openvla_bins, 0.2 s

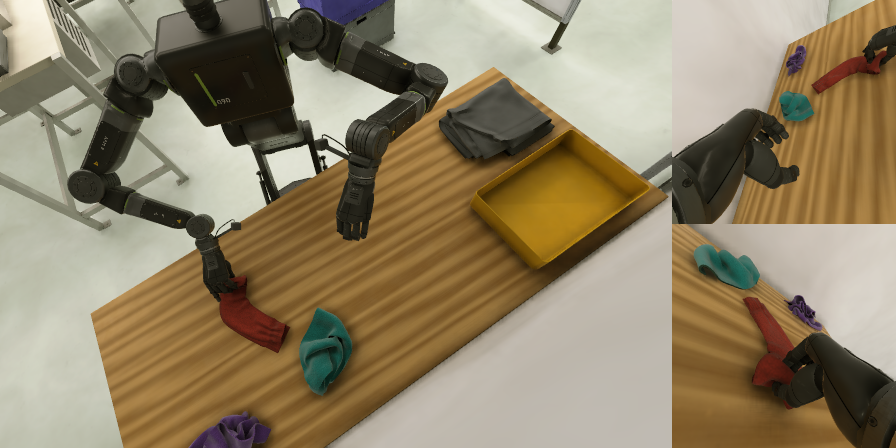R -331 201 1026, 21 65 73, 20 70 -68, 5, tips 15 29 124, 22 49 125, 4 49 126, -12 47 122, -28 90 109. L 39 -6 789, 14 40 90, 36 -87 33, 45, tips 15 -17 125, 21 -77 125, 4 -77 125, -13 -76 121, -27 -79 109. Base. Camera 1786, -14 -40 -91

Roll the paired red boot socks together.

128 128 127 133 126 127 0 128 128 128 128 128 128 128 128 128 128 128 128 128 128 128 128 128 128 128 128 128 118 128 128 128 128 128 128 128 128 128 128 128 128 128 128 128 128 128 128
